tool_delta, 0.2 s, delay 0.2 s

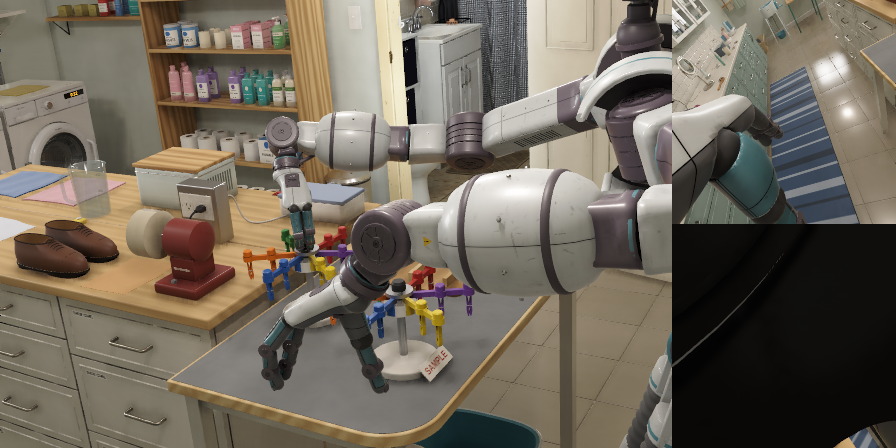R -147 754 1940, 0 100 0, 7 0 -100, 21, tips 21 34 153, 34 77 154, 9 74 154. L -69 618 1065, 0 100 0, 94 0 -33, 119, tips 21 14 152, 30 -130 154, 6 -130 154. Base. Camera 952, -3 35 94, 100 9 0

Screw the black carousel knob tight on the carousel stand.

R503499500499499598485t502509498i499496499m500497498 L501501499500500500500 B500500500
